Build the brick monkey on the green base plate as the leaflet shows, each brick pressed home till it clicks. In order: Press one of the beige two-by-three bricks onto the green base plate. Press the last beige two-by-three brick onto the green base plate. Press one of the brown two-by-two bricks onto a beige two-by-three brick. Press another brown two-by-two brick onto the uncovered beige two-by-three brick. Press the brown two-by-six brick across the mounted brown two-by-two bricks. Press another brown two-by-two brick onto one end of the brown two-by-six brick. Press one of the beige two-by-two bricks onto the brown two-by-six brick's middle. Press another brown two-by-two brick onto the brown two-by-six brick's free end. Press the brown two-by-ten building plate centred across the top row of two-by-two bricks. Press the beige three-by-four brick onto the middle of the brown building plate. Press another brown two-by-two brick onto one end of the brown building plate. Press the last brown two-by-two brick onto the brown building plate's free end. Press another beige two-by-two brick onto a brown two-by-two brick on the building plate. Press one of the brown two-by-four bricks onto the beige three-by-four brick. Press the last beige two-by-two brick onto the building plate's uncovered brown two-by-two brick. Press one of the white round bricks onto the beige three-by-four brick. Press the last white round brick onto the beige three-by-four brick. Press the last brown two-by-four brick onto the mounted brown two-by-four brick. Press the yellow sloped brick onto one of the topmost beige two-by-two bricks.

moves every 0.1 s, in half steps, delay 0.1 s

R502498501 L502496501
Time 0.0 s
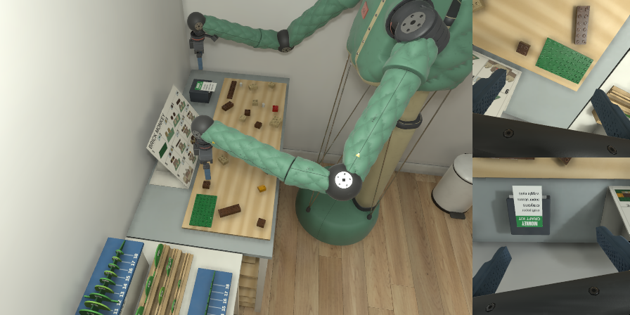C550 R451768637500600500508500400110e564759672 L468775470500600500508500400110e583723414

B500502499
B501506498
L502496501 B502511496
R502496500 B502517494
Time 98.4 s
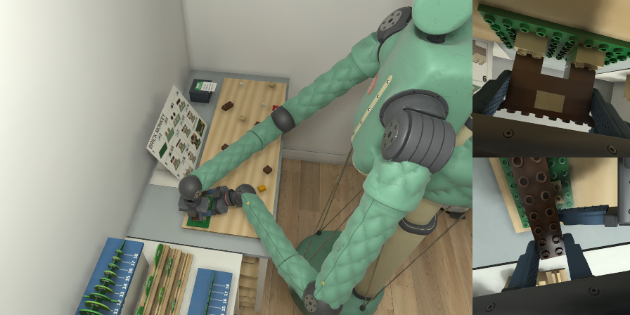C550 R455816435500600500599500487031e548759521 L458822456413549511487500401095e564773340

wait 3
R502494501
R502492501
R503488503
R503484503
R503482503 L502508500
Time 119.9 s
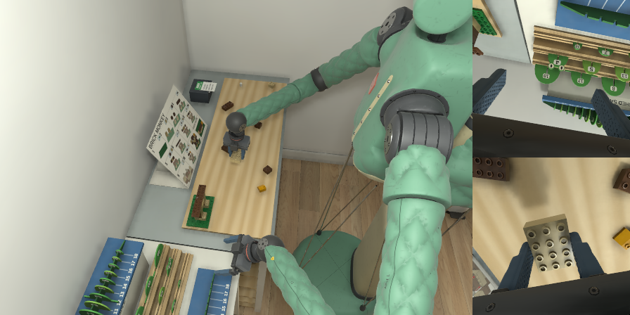C550 R494810507500600500596500472046e593760585 L483793383426564518476500403110e574705271

R443482411500492500500
R442480409498494500500
R444482409499494502500
R444484409500494502500
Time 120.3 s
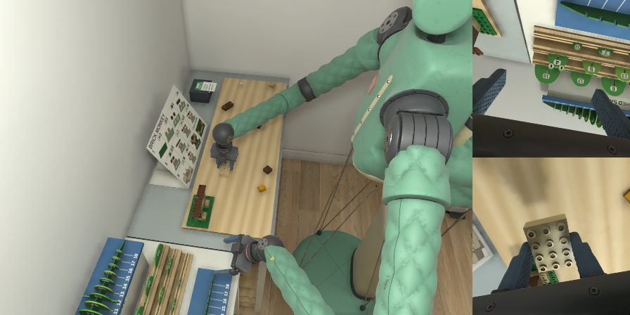C550 R481807489500600500597500477046e577762570 L483793383426564518476500403110e574705271

R442486407500492502500
R442488409500492500500
R445492411498494500500
R445496413499494502500
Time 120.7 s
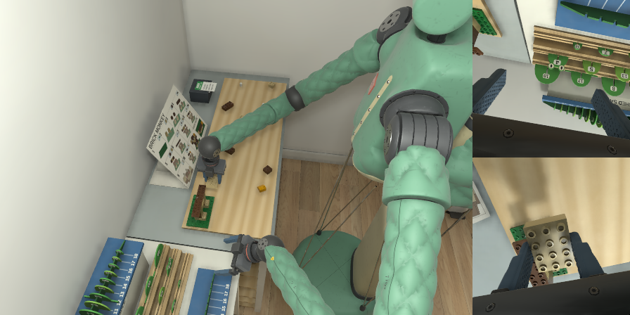C550 R469805469500600500598500482046e562761554 L483793383426564518476500403110e574705271

R449502420500494502500
R462508439500494500500
R478514460
R490516484
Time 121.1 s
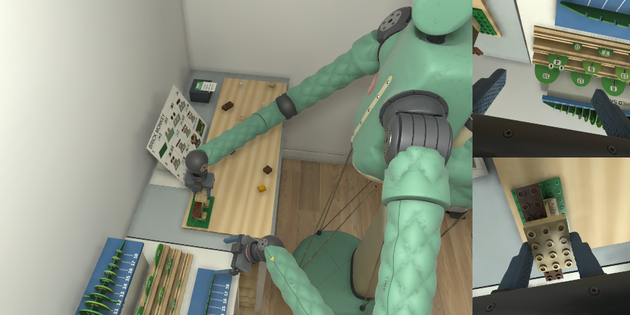C550 R460807456501600500599499486046e553759541 L483793383426564518476500403110e574705271

R499512496
R503506503
hold
R502498501
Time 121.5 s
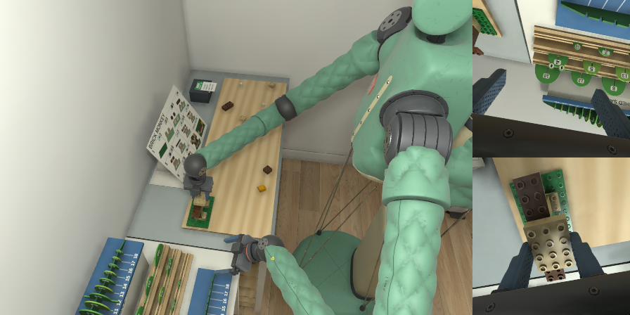C550 R459809455500600500599500486046e553759540 L483793384426564518476500403110e574705271

hold
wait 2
R503496503
hold
R503496503
